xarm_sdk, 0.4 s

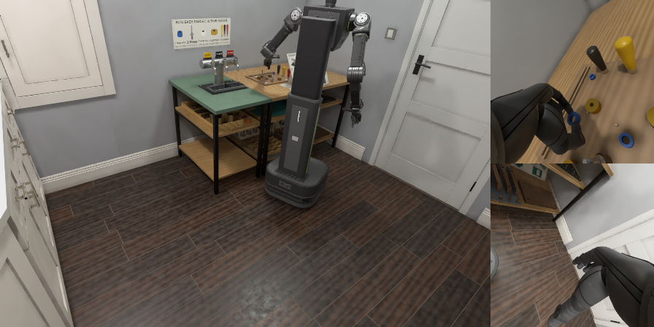R 162 -301 661, -7 -18 -98, 99 13 -10, 81, tips 13 -10 103, 18 89 104, 3 90 105, -11 90 102, -24 88 86. L 393 575 850, 2 1 -100, -80 -60 -2, 8, tips 15 -24 90, 15 -52 92, 5 -38 53, -8 -36 47, -18 -35 43. Base. Camera -1875 -669 1515, 71 45 -55, 56 -83 5
right.set_servo_cartesian([162.3, -300.5, 660.8, -174.4, 9.9, 98.4])
right.set_gripper_position(850)
right.move_thumb(12.7, -10.4, 103.3)
right.move_index(17.7, 89.0, 104.2)
right.move_middle(3.4, 89.7, 105.3)
right.move_ring(-10.5, 90.0, 102.2)
right.move_little(-23.6, 87.9, 85.7)
left.set_servo_cartesian([393.3, 574.6, 850.3, -178.7, 0.1, -52.8])
left.set_gripper_position(88)
left.move_thumb(14.8, -24.1, 90.4)
left.move_index(14.8, -52.4, 91.8)
left.move_middle(5.2, -37.7, 52.5)
left.move_ring(-8.1, -35.6, 47.2)
left.move_little(-18.4, -35.3, 43.0)
base.move(0.0, 0.0, 0.0)

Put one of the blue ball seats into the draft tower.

right.set_servo_cartesian([163.1, -300.6, 660.9, -174.4, 9.9, 98.4])
right.move_thumb(12.5, -10.3, 103.3)
right.move_index(17.8, 89.0, 104.3)
right.move_middle(3.3, 89.6, 105.3)
right.move_ring(-10.6, 89.9, 102.2)
right.move_little(-23.7, 87.8, 85.8)
left.set_servo_cartesian([340.3, 645.7, 927.6, -179.2, -0.1, -50.3])
left.set_gripper_position(0)
left.move_thumb(15.3, -29.8, 87.9)
left.move_index(15.9, -45.6, 88.9)
left.move_ring(-8.1, -35.3, 47.4)
left.move_little(-18.0, -34.9, 43.0)
